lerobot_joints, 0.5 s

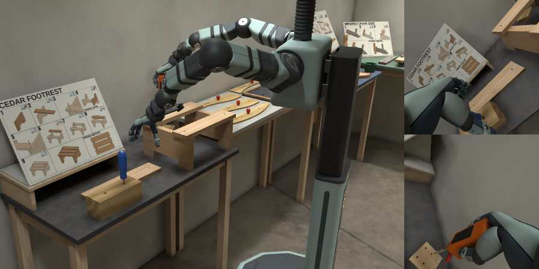R joints 105 18 42 51 25 -17 -48, 717 -193 246, 2 4 -100, 97 24 3, 36, tips 7 15 104, 17 62 105, 5 64 105, -10 66 102. L joints 139 61 15 113 23 10 -60, 495 342 216, 0 0 -100, -99 17 0, 81, tips 12 11 103, 17 -90 104, 3 -90 105, -11 -90 102. Torso joints 807. Base. Camera -245 1576 832, 36 -85 -38, -92 -40 2
{"right_j1.pos": 104.7, "right_j2.pos": 17.7, "right_j3.pos": 42.1, "right_j4.pos": 51.2, "right_j5.pos": 24.8, "right_j6.pos": -17.2, "right_j7.pos": -48.2, "right_grip.pos": 44, "right_thumb_x.pos": 7.0, "right_thumb_y.pos": 14.7, "right_thumb_z.pos": 103.6, "right_index_x.pos": 17.0, "right_index_y.pos": 62.1, "right_index_z.pos": 105.2, "right_middle_x.pos": 5.2, "right_middle_y.pos": 63.9, "right_middle_z.pos": 105.1, "right_ring_x.pos": -9.8, "right_ring_y.pos": 66.2, "right_ring_z.pos": 101.9, "left_j1.pos": 139.3, "left_j2.pos": 61.1, "left_j3.pos": 15.2, "left_j4.pos": 112.9, "left_j5.pos": 23.0, "left_j6.pos": 10.1, "left_j7.pos": -60.0, "left_grip.pos": 100, "left_thumb_x.pos": 12.4, "left_thumb_y.pos": 10.6, "left_thumb_z.pos": 102.8, "left_index_x.pos": 17.5, "left_index_y.pos": -89.7, "left_index_z.pos": 103.8, "left_middle_x.pos": 2.8, "left_middle_y.pos": -89.6, "left_middle_z.pos": 105.0, "left_ring_x.pos": -10.6, "left_ring_y.pos": -90.1, "left_ring_z.pos": 102.1, "t1.pos": 806.8, "forward.pos": 0.0, "left.pos": 0.0, "turn_left.pos": 0.0}

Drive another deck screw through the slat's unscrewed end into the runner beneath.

{"right_j1.pos": 104.9, "right_j2.pos": 17.7, "right_j3.pos": 42.1, "right_j4.pos": 51.4, "right_j5.pos": 24.9, "right_j6.pos": -17.1, "right_j7.pos": -48.2, "right_grip.pos": 26, "right_thumb_x.pos": 13.0, "right_thumb_y.pos": 52.7, "right_thumb_z.pos": 89.6, "right_index_x.pos": 16.6, "right_index_y.pos": 41.1, "right_index_z.pos": 98.3, "right_middle_x.pos": 4.2, "right_middle_y.pos": 51.9, "right_middle_z.pos": 101.1, "right_ring_x.pos": -9.4, "right_ring_y.pos": 60.9, "right_ring_z.pos": 101.1, "left_j1.pos": 139.3, "left_j2.pos": 61.1, "left_j3.pos": 15.2, "left_j4.pos": 112.9, "left_j5.pos": 23.0, "left_j6.pos": 10.1, "left_j7.pos": -60.0, "left_grip.pos": 100, "left_thumb_x.pos": 12.6, "left_thumb_y.pos": 11.4, "left_thumb_z.pos": 103.0, "left_index_x.pos": 17.4, "left_index_y.pos": -89.8, "left_index_z.pos": 103.5, "left_middle_x.pos": 2.9, "left_middle_y.pos": -88.9, "left_middle_z.pos": 105.0, "left_ring_x.pos": -10.5, "left_ring_y.pos": -90.4, "left_ring_z.pos": 102.0, "t1.pos": 806.8, "forward.pos": 0.0, "left.pos": 0.0, "turn_left.pos": 0.0}
